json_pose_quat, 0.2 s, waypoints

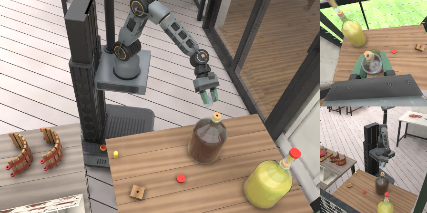R 476 -358 1096, 37 -75 -56, -90 -44 0, 35. Base. Camera 231 -1204 2057, 2 63 -78, 99 7 9
{"arm": {"position": [0.476, -0.358, 1.096], "rotation": [0.250, 0.750, -0.464, 0.400], "gripper": 0.035}, "base": [0.000, 0.000, 0.000]}

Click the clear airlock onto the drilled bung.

{"arm": {"position": [0.491, -0.343, 1.112], "rotation": [0.237, 0.760, -0.446, 0.409], "gripper": 0.000}, "base": [0.001, 0.000, 0.000]}
